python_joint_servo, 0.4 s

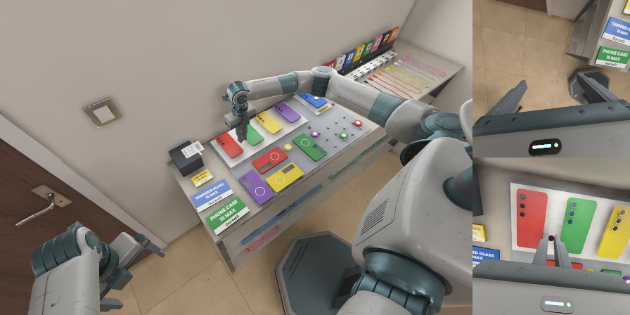R joints 78 27 -77 84 -101 97 -105, 676 -149 70, -1 0 -100, -34 -94 0, 15. L joints -29 126 22 101 119 -74 23, 541 482 252, 0 0 -100, 0 -100 0, 128. Torso joints 722. Base. Camera 270 375 866, 38 -43 -82, -81 -59 -6
right.servo_j([1.356, 0.477, -1.339, 1.475, -1.764, 1.686, -1.832])
right.gripper.move(0.015)
left.servo_j([-0.506, 2.192, 0.389, 1.760, 2.076, -1.294, 0.395])
left.gripper.move(0.128)
torso.move(0.722)
base.move(0.000, 0.000, 0.000)

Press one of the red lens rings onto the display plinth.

right.servo_j([1.418, 0.229, -1.361, 0.959, -1.795, 1.623, -2.088])
right.gripper.move(0.007)
left.servo_j([-0.505, 2.192, 0.389, 1.761, 2.076, -1.294, 0.395])
